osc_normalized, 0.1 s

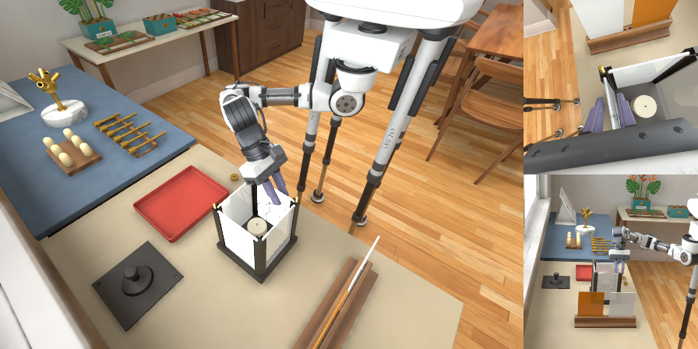R 645 29 166, 1 53 -85, 100 -3 0, 23. Base. Camera 995 247 662, -55 -43 -71, -61 79 -1

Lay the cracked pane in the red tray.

[0.000, 0.000, 0.000, 0.000, 0.000, 0.000, 1.00, 0.000, 0.000, 0.000]
